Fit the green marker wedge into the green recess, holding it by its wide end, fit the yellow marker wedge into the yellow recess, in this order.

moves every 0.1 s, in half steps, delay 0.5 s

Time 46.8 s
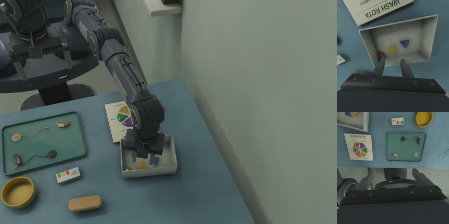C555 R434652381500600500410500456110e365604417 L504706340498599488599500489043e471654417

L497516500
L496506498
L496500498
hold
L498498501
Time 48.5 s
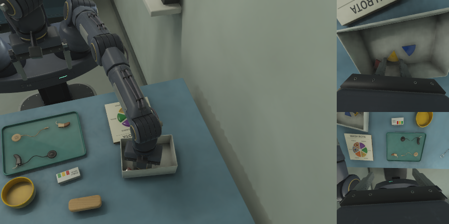C555 R434652381500600500410500456110e365604417 L504720339499600491599500489033e471659416

L498498504
hold
hold
L497470503
L498438504497502500500
L493408511497512500500
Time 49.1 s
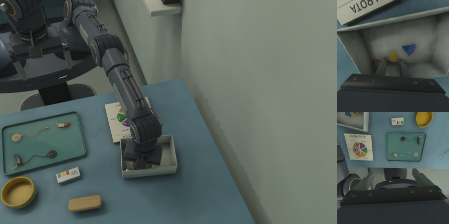C555 R434652381500600500410500456110e365604417 L504720339499600491599500489033e471660415

L488404520498526501500
L484434528498542501500
L482474535498552501500
L479498541498556501500
L476500546498566501500
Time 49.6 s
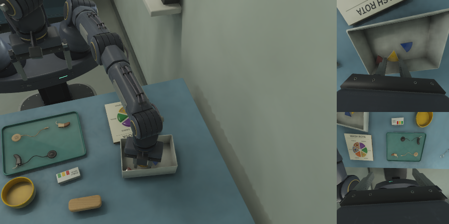C555 R434652381500600500410500456110e365604417 L504712339499599490599500487033e471658416

L472500554497578503500
L472498557495584504500
L470498558497586505500
L470500558498586504500
L472500557501584504500
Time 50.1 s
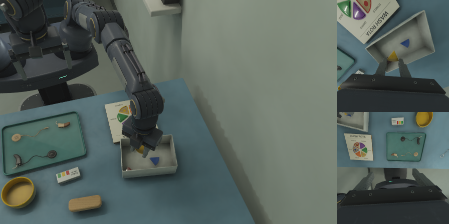C555 R434652381500600500410500456110e365604417 L500701347493599490586500448033e471642423

L473500558501586504500
L473500558499584506500
L473500558502584506500
L474502560502582506500
L473520561503574503500
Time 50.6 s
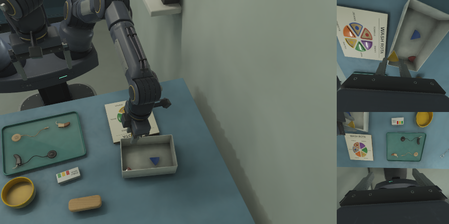C555 R434652381500600500410500456110e365604417 L493702361484599495527500404033e474629435

L472538564501562502500
L476544553501542502500
L485536535501522502500e511500514
L491520518
hold
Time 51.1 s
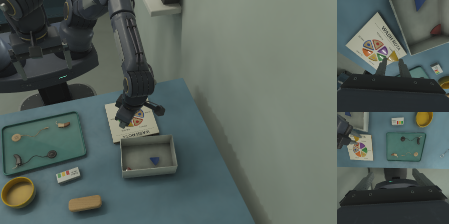C555 R434652381500600500410500456110e365604417 L487703376481598509455500411033e476624442

hold
hold
hold
hold
hold
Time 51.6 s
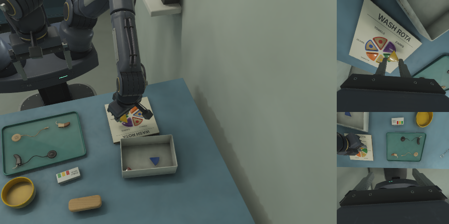C555 R434652381500600500410500456110e365604417 L483711386484598515433500426033e478622447

hold
hold
L499498498
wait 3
L496504521
L496508542
L494510559
L493510560500498500500
L495514551
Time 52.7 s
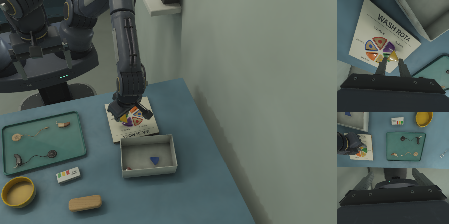C555 R434652381500600500410500456110e365604417 L483711385483597515433500426033e478622447

L496518537
L497516518
L498510507
L498506501
L502504499
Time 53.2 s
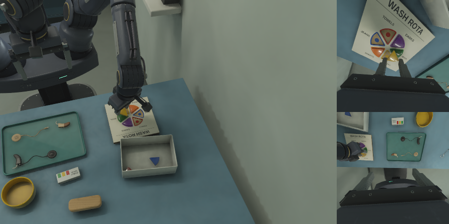C555 R434652381500600500410500456110e365604417 L482713395484598514433500426033e478618454

L503504497497500497500
L503502497495500494500
L500502497492500491500
L499502498490500488500
L497504500490500490500
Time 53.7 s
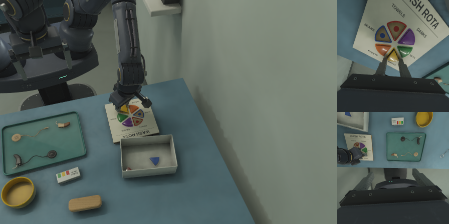C555 R434652381500600500410500456110e365604417 L482717400483597515434500425033e478617456

L497502503492500494500
hold
hold
L498500501
hold
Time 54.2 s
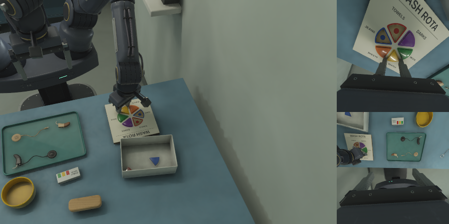C555 R434652381500600500410500456110e365604417 L483718399489599510434500425033e477616457

L498500501500500500510
L498500501500500500507
hold
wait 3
L498498501
L498482501
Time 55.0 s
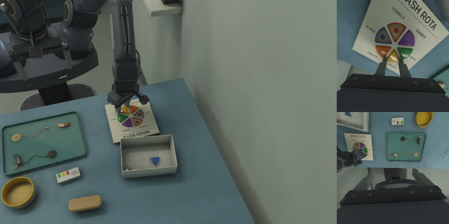C555 R434652381500600500410500456110e365604417 L482719399492599507434500425033e476615459

L498460501
L498432501
L498416501
L497410500
L497414500
L497430500
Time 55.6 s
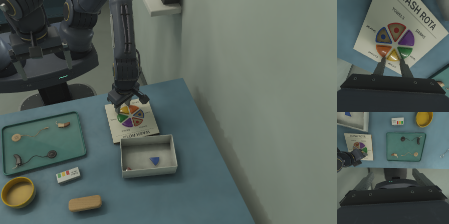C555 R434652381500600500410500456110e365604417 L482717399492599507434500425040e476614459

L498452501
L498476501
L498490501
hold
hold
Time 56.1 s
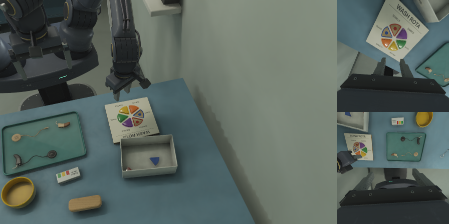C555 R434652381500600500410500456110e365604417 L482696399492599506434499425040e472609467

hold
hold
hold
hold
hold
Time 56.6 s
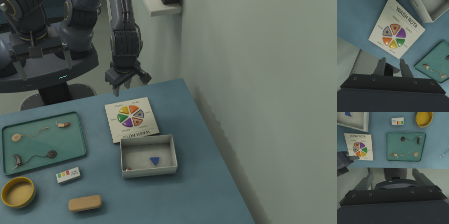C555 R434652381500600500410500456110e365604417 L482691399492599507434500425040e471608468

hold
hold
hold
hold
hold
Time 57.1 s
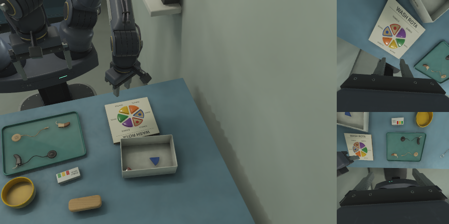C555 R434652381500600500410500456110e365604417 L482691399492599507434500425040e471608468

done
